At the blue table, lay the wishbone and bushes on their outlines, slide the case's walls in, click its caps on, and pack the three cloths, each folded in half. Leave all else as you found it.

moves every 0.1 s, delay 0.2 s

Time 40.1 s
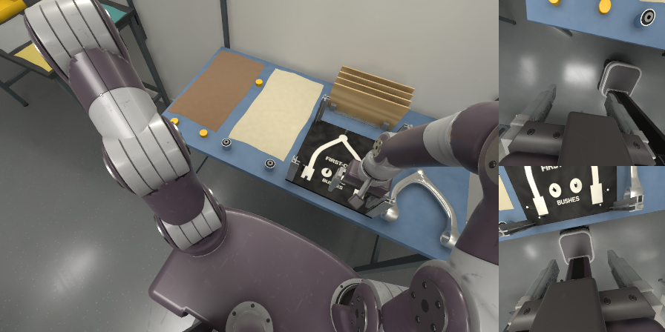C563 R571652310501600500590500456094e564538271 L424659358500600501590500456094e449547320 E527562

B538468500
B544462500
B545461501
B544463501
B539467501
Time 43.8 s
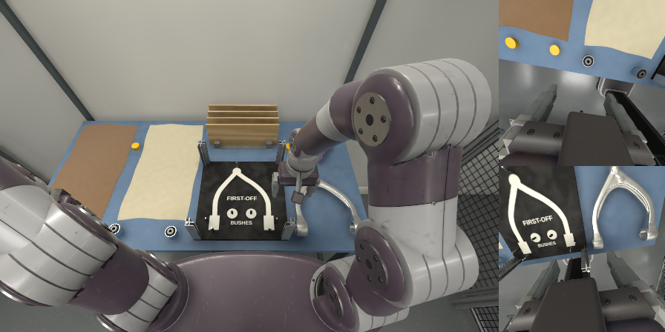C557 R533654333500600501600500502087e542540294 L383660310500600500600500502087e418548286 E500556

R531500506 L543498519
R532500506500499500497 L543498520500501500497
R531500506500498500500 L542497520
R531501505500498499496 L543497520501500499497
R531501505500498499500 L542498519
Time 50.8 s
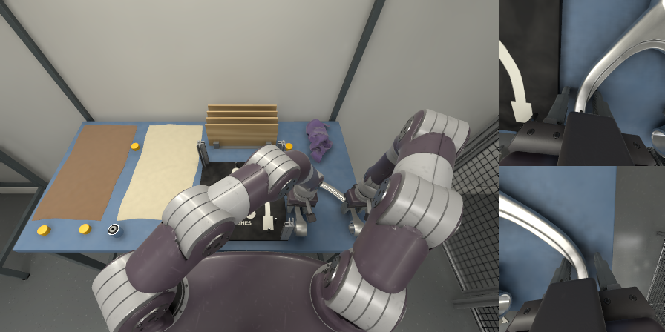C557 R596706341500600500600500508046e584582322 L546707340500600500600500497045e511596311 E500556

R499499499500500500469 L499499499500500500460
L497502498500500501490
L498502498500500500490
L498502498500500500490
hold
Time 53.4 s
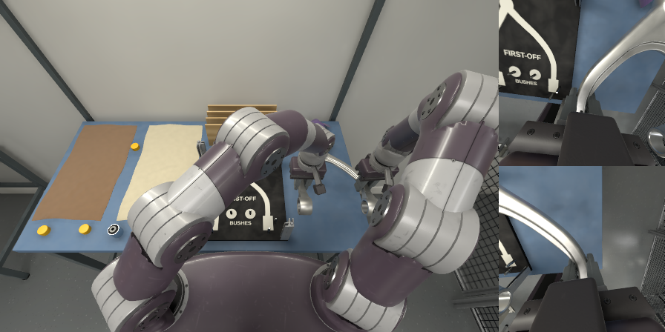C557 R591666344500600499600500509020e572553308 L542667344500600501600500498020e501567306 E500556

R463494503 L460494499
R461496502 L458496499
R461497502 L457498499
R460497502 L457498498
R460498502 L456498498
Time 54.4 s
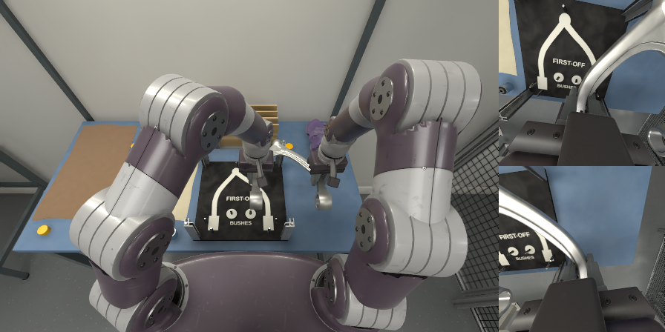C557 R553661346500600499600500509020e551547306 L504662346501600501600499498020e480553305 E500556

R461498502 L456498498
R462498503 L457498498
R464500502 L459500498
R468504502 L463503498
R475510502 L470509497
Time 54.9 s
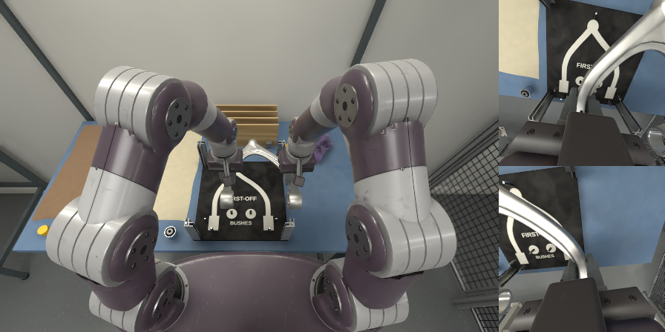C557 R532661346500600499600500509020e540548307 L483662347501600501600499498020e469549305 E500556

R483516502 L478516497
R492523502 L487523497
R498529501502502499500 L493529497
R502532501 L496532497
R503532501 L498532497
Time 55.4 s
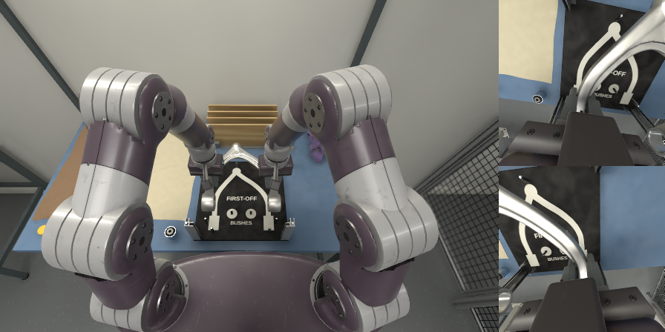C557 R519669347499600499600501510020e532553311 L470669347500600501600500499020e464553309 E500556

R503529501 L498529496
R503525500 L498525496
R503516501 L498517496
R504509501 L498510496
R503504501
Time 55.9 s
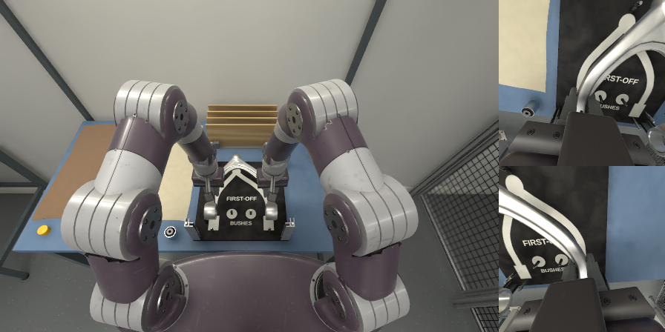C557 R518685347499600499600501510020e529565319 L470686347500600501600500499020e465564318 E500556

hold
L498499497
hold
hold
R503499501 L497499496
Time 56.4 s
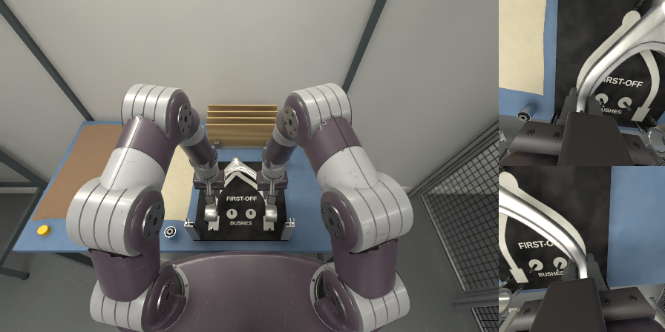C557 R518688347499600499600501510020e528567321 L470689347500600501600500499020e465566320 E500556

R502501500 L497501496
R501503500 L497503495
R501504501 L498504496
R501504501 L498504496
R501504501 L498504496
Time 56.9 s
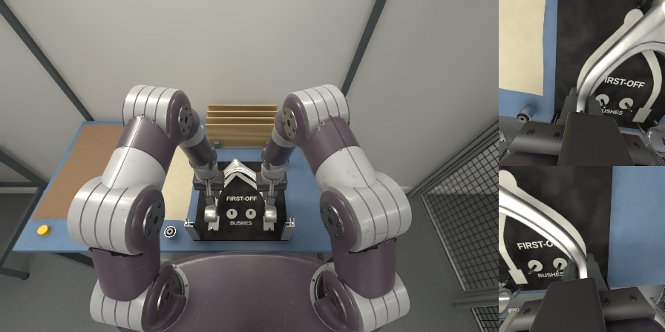C557 R518690347499600500599501510020e528568321 L469690346500600501600500499020e465567320 E500556

R502503501 L499504496
R502504501 L499504496
R502504502 L499504497
R502504502 L499504497
R502504501 L499504496
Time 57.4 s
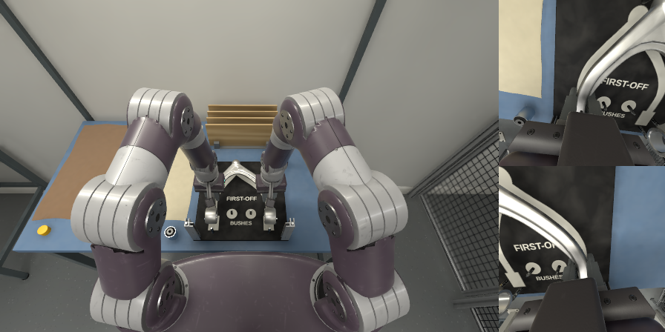C557 R518693346499600500600501510020e527570322 L469693346500600501600500499020e465570321 E500556

R502504501 L499504496
R502504501 L499504496
R502504501 L499504496
R502504501 L499505496
R502504502 L499504496
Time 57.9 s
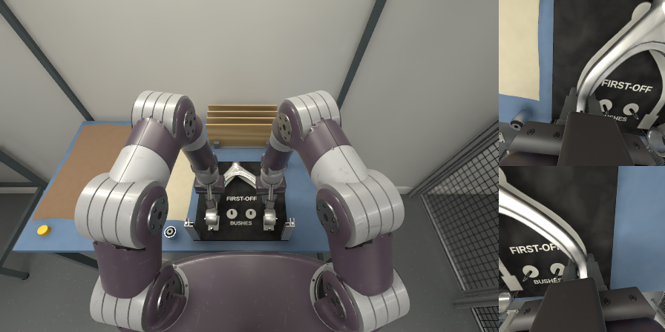C557 R518696347499600500600501510020e527573323 L469696346500600501600500499020e465572323 E500556

R502504502 L499504496
R502504501 L499504497
R502504501 L499504496
R502504501 L499504496
R502504502 L499505496
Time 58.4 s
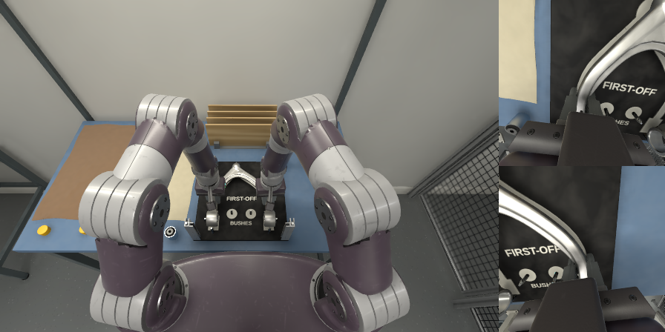C557 R518699346499600500600501510020e526576325 L469699346500600501600500499020e466575324 E500556

R502504502 L499504497
R502504502 L499504497
R503504501 L499504496
R502504501 L499504496
R500499499500500500500 L500499499500500500500
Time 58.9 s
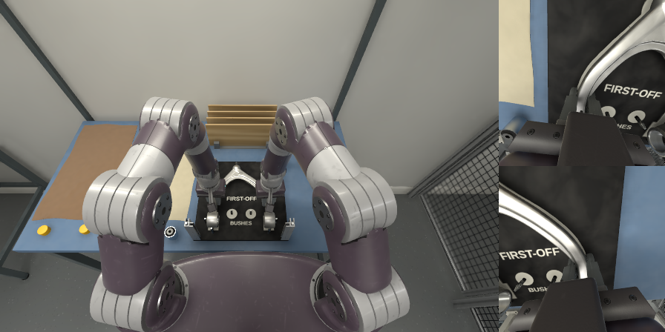C557 R518702346500600499599500510020e526578326 L469702346500600500600500499020e466578325 E500556

L499499498500501500500
hold
hold
hold
hold
R501499499500500500522 L499499498500502500522
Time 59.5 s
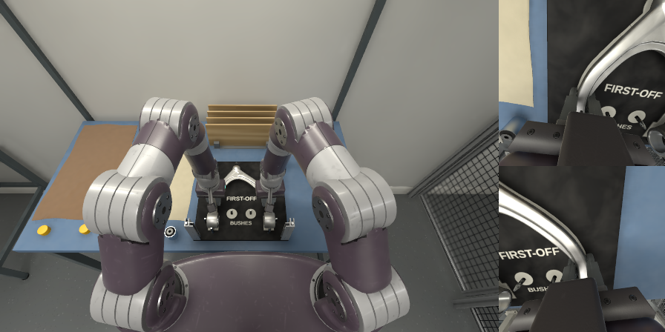C557 R518702346500600499599501510020e526578326 L469703346500600500600500500020e465578326 E500556

L499499498500503500500
hold
L500499499
hold
hold
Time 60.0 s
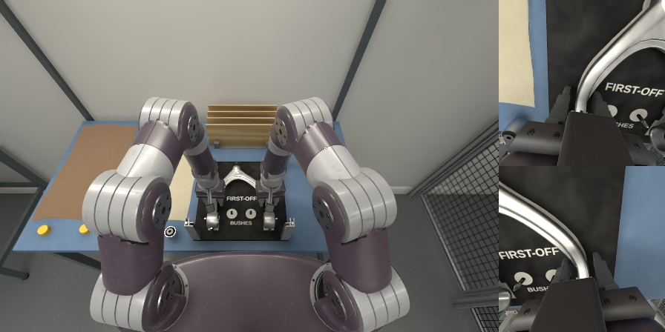C557 R518702347500600499599501510042e526579326 L469702346500600500600500497042e465578326 E500556

hold
hold
R501500499 L501499499
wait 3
R500494500 L501495499
R500488500 L501489499500500500503
R501479499 L500479499
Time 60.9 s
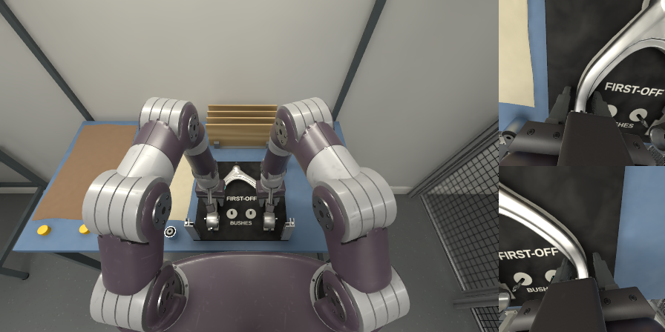C557 R518702346500600499599501510042e526579326 L469702345500600500600500497042e465578326 E500556

R501471498500501500503 L499470499
R504462498 L496463498
R507458498500502500500 L492461497499499501506
R511456499500504500500 L487460496499498501500
R515458499500505499500 L483463496500498500504
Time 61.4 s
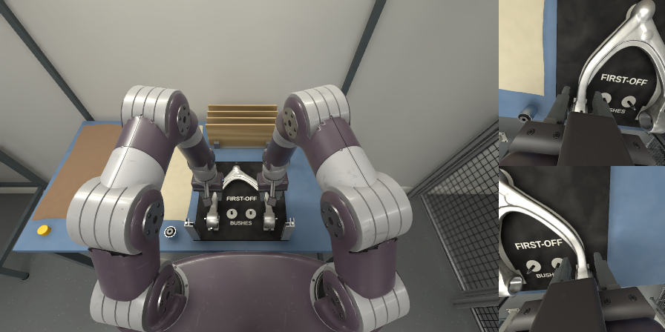C557 R519687346499600500600501509045e528568321 L468688345501600501600499497051e464568320 E500556

R519460498500504499500 L479467494500498500500
R523463497500504499500 L475472493
R529470494 L470481489499499501500
R535475494500502500500 L465490487499499501503
R539480493 L461497485
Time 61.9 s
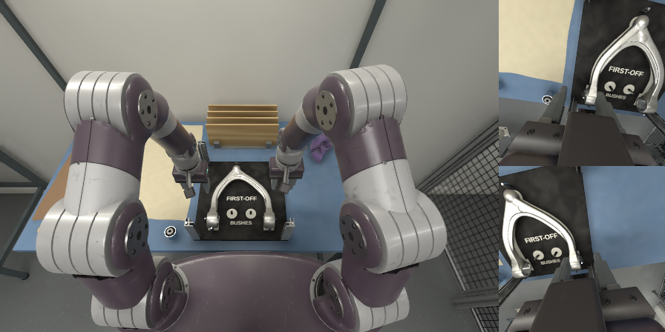C557 R529667346500600501600500502045e537552310 L457671343500600501600500500055e457553310 E500556

R541483492 L460502484
R542485491 L461506481
R541486491 L466509480
R539488491 L475515475
R535490492 L485520472500500501503
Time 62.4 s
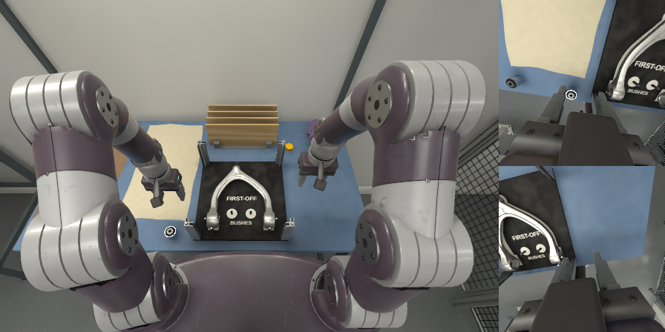C557 R550657342499600501600501500045e549544302 L438671335500600500600500501058e446551305 E500556

R530493494 L494522472
R525495495 L499521474
R518496496 L501515481
R511497497 L500509488500500500500
R505499498 L500504494
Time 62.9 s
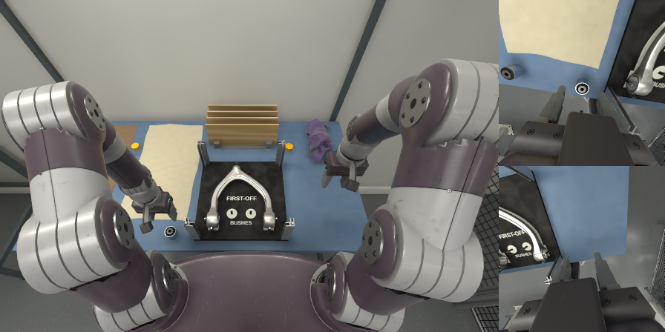C557 R565653339500600500600500500045e556542297 L432682322500600500600500501061e438556306 E500556

L500501497
hold
hold
L500501498
L501505497
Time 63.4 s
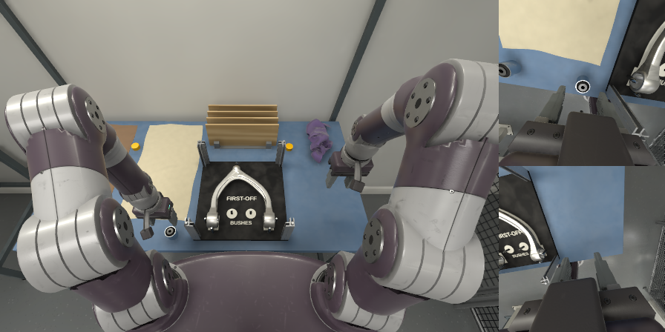C557 R567653339500600500600500500045e557542297 L432684320500600500600500501061e437558307 E500556

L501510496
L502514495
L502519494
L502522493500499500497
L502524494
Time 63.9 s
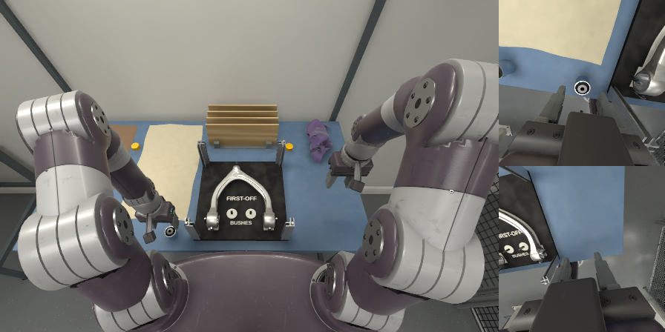C557 R567653339500600500600500500045e557542297 L433689318500600500600500501061e437561308 E500556

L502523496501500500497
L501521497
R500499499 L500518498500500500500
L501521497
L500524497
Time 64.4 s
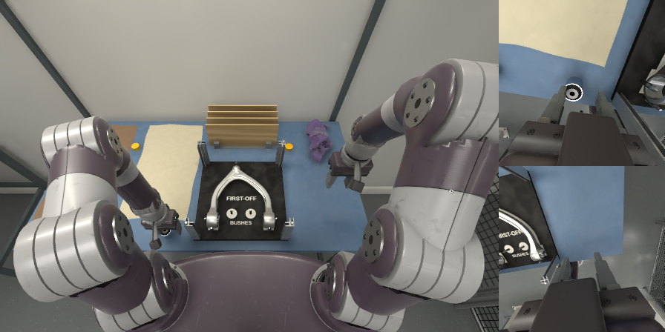C556 R567653339500600500600500500045e557542297 L433699317499600500600501501057e437572307 E500556

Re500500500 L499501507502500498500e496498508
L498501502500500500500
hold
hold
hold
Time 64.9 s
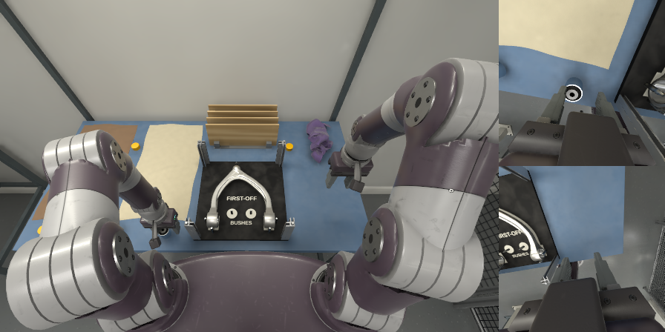C557 R567653339500600500600500500045e558541296 L432698317496600499600504501057e441573300 E500556

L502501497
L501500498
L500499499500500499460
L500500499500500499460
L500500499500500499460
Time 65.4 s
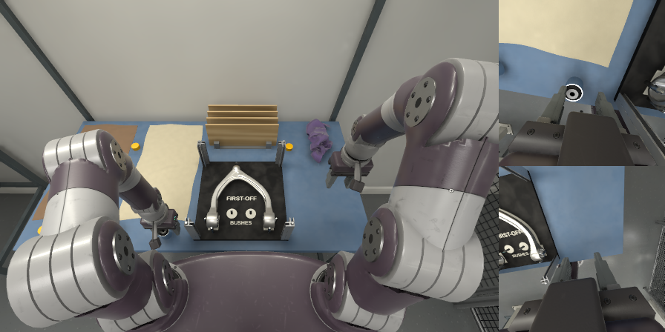C557 R567653339500600500600500500045e557541297 L432698317497600499600503501057e440573301 E500556

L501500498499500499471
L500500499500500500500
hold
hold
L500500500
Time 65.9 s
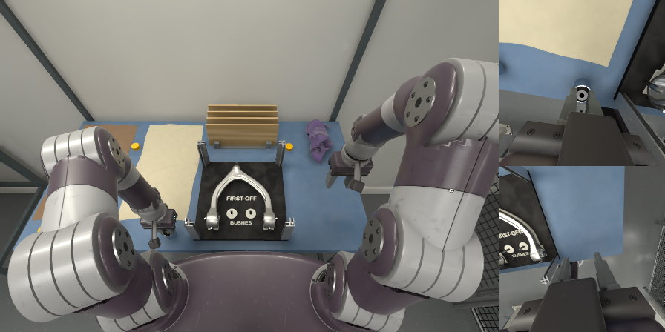C557 R567653339500600500600500500045e557541297 L432698316498600498600502502021e439573302 E500556

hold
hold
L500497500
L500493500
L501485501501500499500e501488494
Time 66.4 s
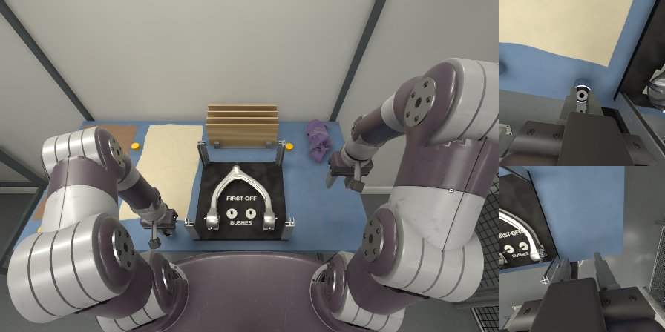C557 R567653339500600500600500500045e557541297 L432698317498600498600502502021e439573302 E500556

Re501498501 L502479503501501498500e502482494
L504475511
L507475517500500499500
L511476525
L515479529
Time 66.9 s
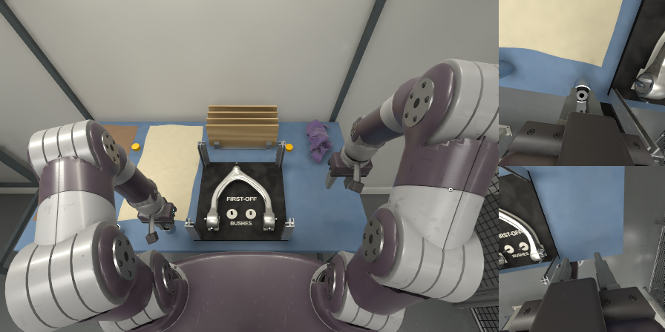C557 R567654339500600500600500500045e557542297 L434690320499600500600501501021e441567300 E500556

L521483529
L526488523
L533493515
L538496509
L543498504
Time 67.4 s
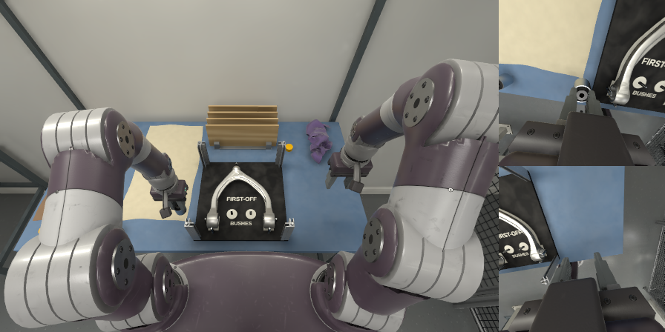C557 R567654339500600500600500500045e557542297 L444681333500600499600500501021e448562301 E500556

L544499501501500499500
L546500500
L546501499
L546501499
L546500500
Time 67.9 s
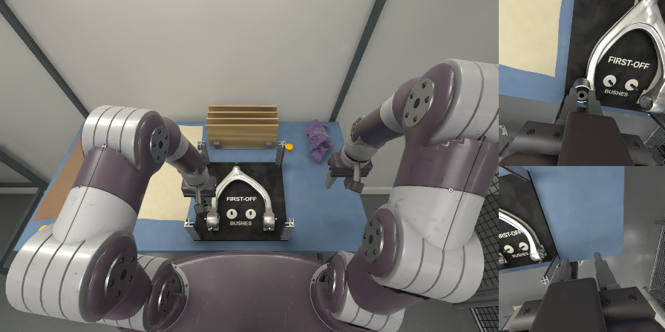C557 R567654339500600500600500500045e557542297 L467681336499600500600501501021e460562302 E500556

L545501500
L544501500
L541503500
L536507499
L528513499
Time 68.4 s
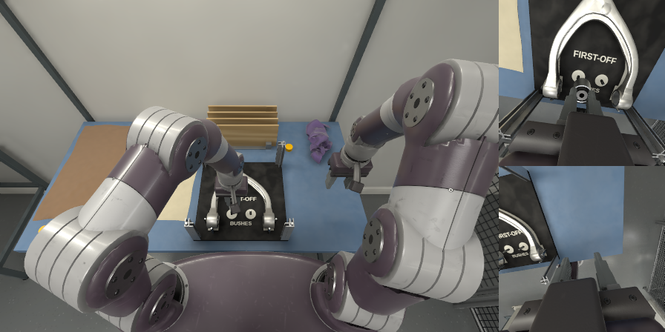C557 R567654339500600500600500500045e557542297 L490681336500600500600500501021e473564303 E500556

L520517500
L512519500
L506518499
L502515499
L502518498
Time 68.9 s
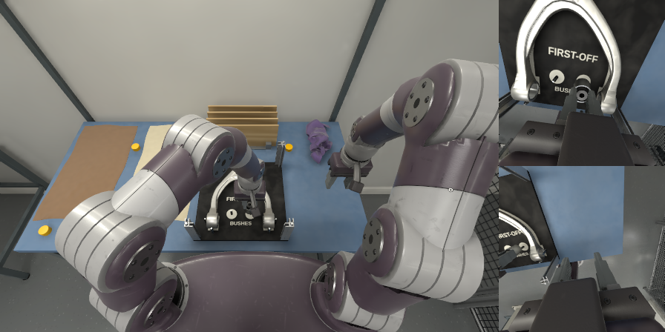C557 R567654339500600500600500500045e557542297 L502688337500600500600500501021e482571306 E500556

hold
L501500502500500500500
hold
L501501502500500500500
hold
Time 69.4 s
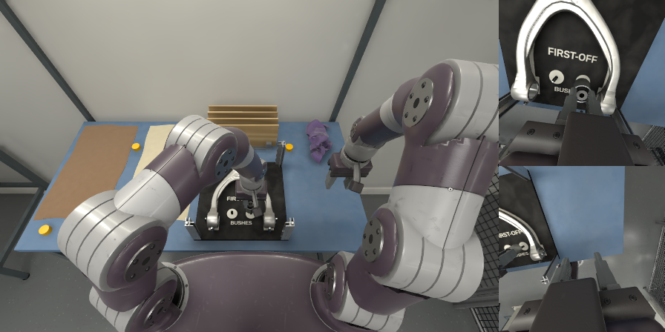C557 R567654339500600500600500500045e557542298 L503688337499600501600501501021e483571306 E500556

hold
hold
L499499498
L499498498
L499497496
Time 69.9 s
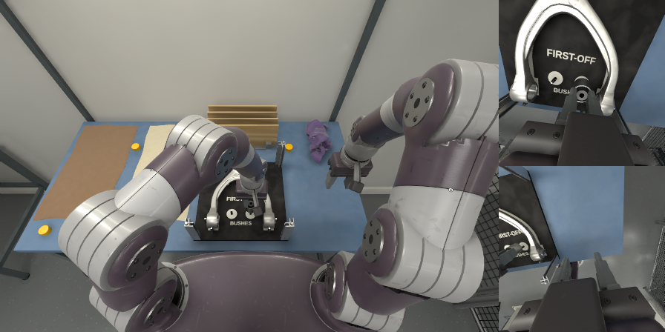C557 R567654339500600500600500500045e557542297 L503688337499600500600501501021e483571306 E500556

L498497495
L498498494
L499498495
hold
L499499498
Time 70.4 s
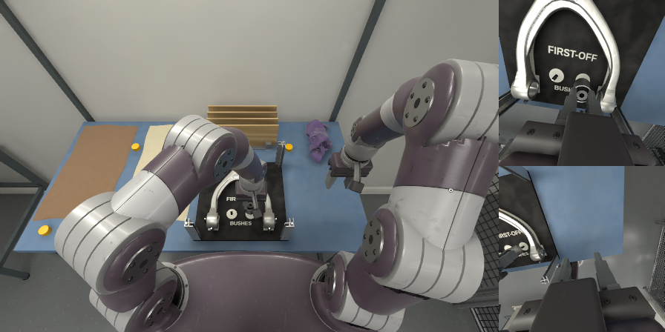C557 R567654339500600500600500500045e557542297 L502688335499600500600501501021e483570305 E500556

hold
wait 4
L498500499
hold
hold
hold
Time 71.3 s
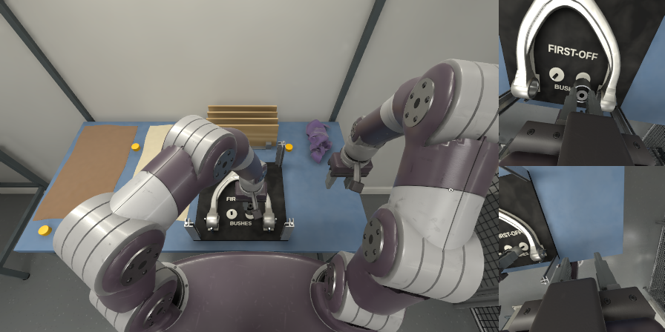C557 R567654339500600500600500500045e557542297 L502688335499600500600501501021e483570305 E500556

hold
L500501500
L501503500
L500504500
L500504499
L500504499
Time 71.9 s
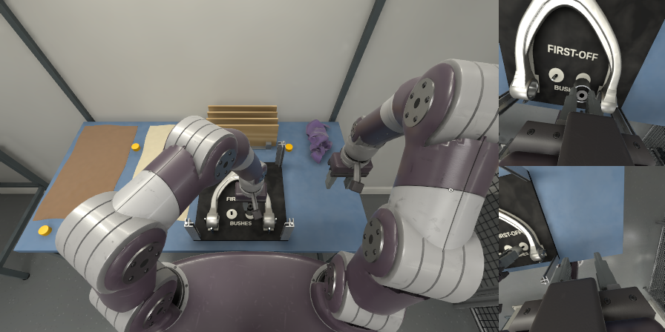C557 R567654339500600500600500500045e557542297 L502689335499600500600501501021e483571305 E500556

L499505499
L499505499
L499504499
L499504499
L499505499
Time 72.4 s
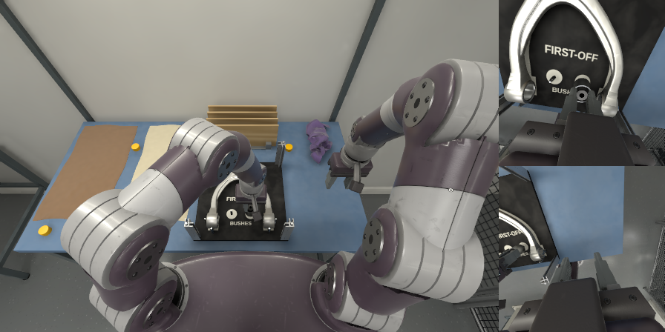C557 R567654339500600500600500500045e557542297 L502692335499600500600501501021e484573306 E500556

L499505499
L499504499
L499504499
L499504499
L499504499
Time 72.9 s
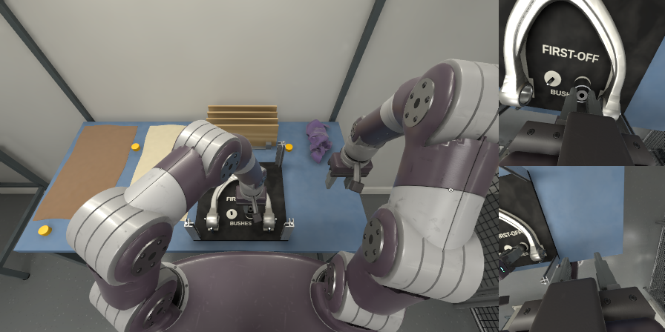C557 R567654339500600500600500500045e557542297 L502695335499600500600501501021e485575307 E500556

L499502499
hold
L499499499
hold
hold
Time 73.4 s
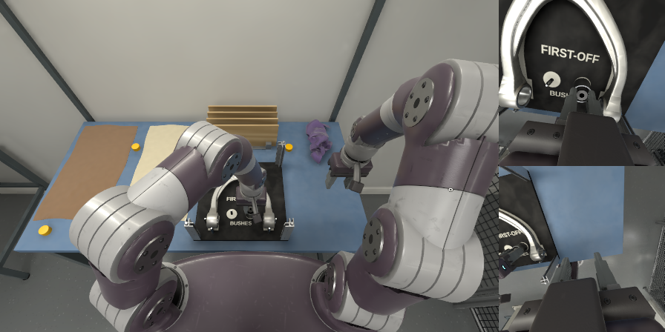C557 R567654339500600500600500500045e557542297 L503696335499600500600501501021e485576308 E500556

hold
hold
hold
L499499499500500500513
hold
hold
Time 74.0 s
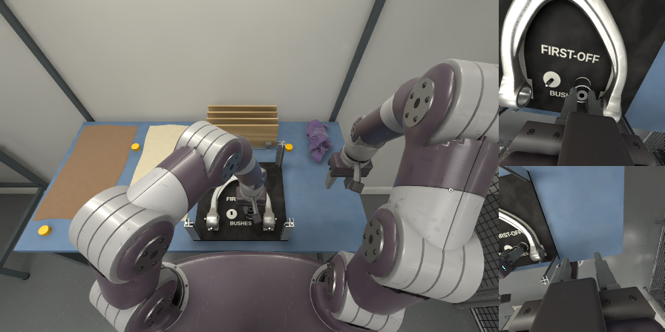C557 R567654339500600500600500500045e557542297 L502696335499600500600501501021e485576308 E500556

hold
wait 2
L499496499
L499491499500500500505
L499482499
L499474499500500499505
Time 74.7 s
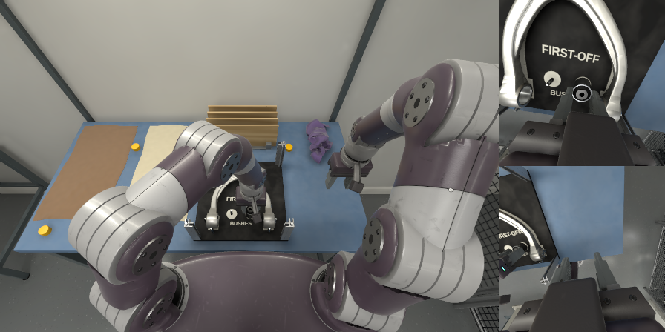C557 R567654339500600500600500500045e557542297 L502695335499600500600501501035e485576308 E500556

L496469499
L492469499499500500504
L484474500
L475480501500500500504
L466488501
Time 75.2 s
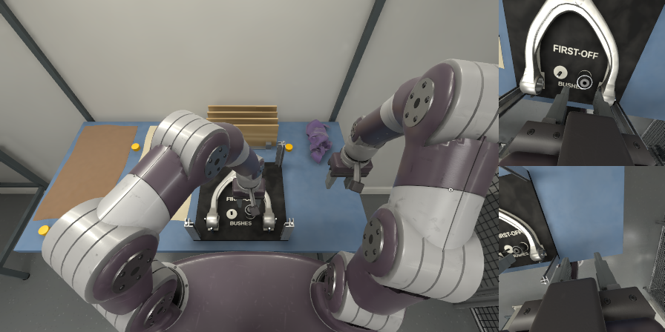C557 R567654339500600500600500500045e557542297 L500681335500600500600500501048e481566303 E500556

L460494500500500500504
L456497500
L454498501500500501504
L454499501
L454499500500500501504
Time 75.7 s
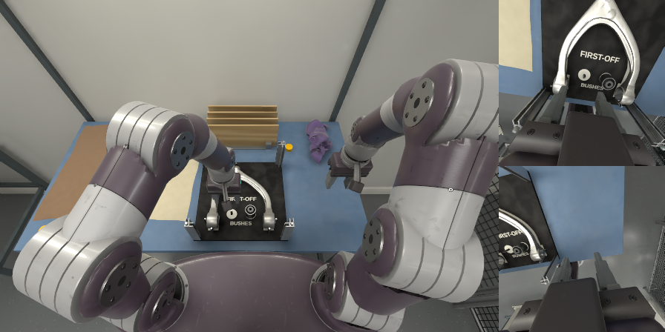C557 R567654339500600500600500500045e557542297 L481676336501600500600499501060e469560301 E500556

L454498501
L455499501500500501504
L455499501
L454499499500500501503
L454499497
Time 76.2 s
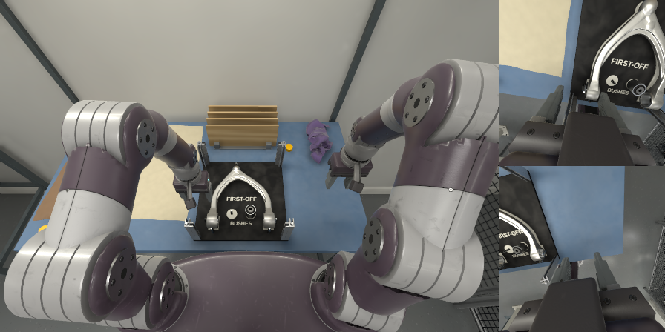C557 R567654339500600500600500500045e557542297 L457676337501600500600499500068e457558301 E500556

L454500495
L456501492
L456502489e478504494
L456502486e478504493
Re500501500 L456502485500499501503e478504493
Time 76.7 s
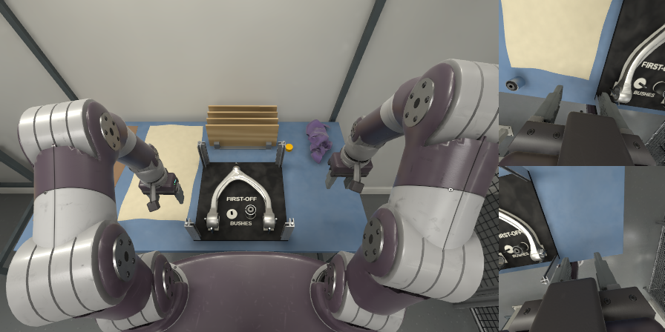C557 R567654339500600500600500500045e557542297 L434676335501600500600499500071e445558301 E500556

L456502485
L456503485
L457503485
L456503485
L458503486
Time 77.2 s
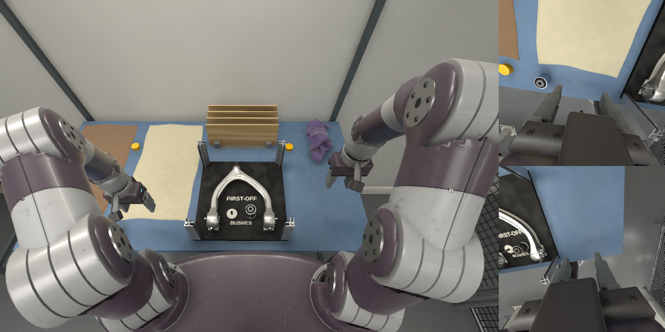C557 R567653339500600500600500500045e557542297 L411676327501600501600499501074e432559297 E500556

L461505486
L465509487
L471513489
L480518492
L487521494
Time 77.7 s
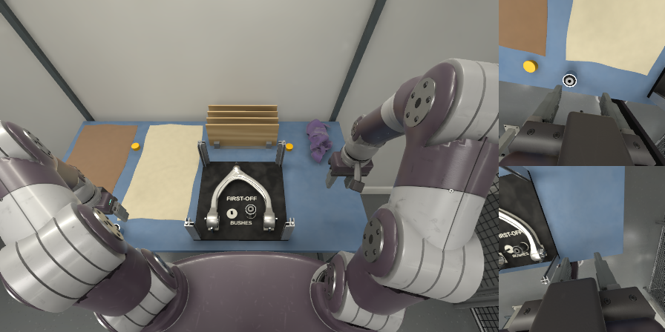C557 R567653339500600500600500500045e557542297 L391680320500600500600500501074e420563294 E500556

L492522495
L495519496500500500500
L497514498
L498508498
hold
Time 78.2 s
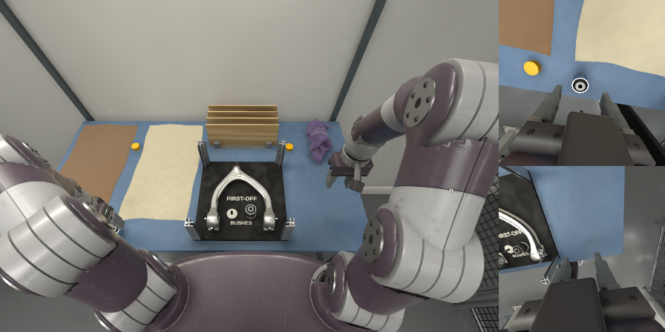C557 R567653339500600500600500500045e558541297 L385690318501600500600499501074e413572296 E500556

L501500499
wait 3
L500499499
hold
L501499499
L502499499
hold
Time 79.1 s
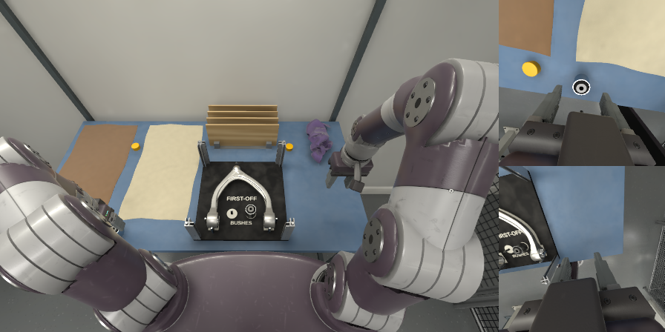C557 R567653339500600500600500500045e558542297 L385692318500600500600500501074e412574296 E500556

hold
hold
L500501499
L500505500
L500509500
L500512500
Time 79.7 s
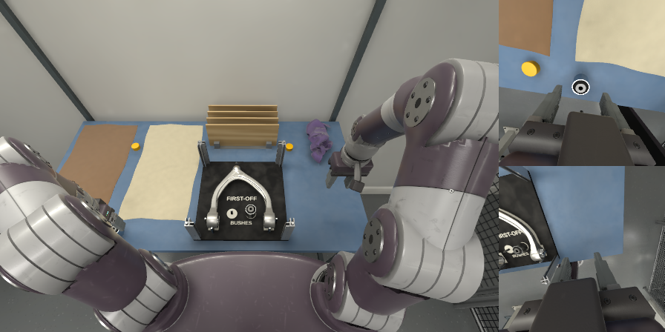C557 R567653339500600500600500500045e557542297 L385692318500600500600500501074e412574296 E500556

L500514500
L500514500500501501497
L500514500
L500513500
L501510499
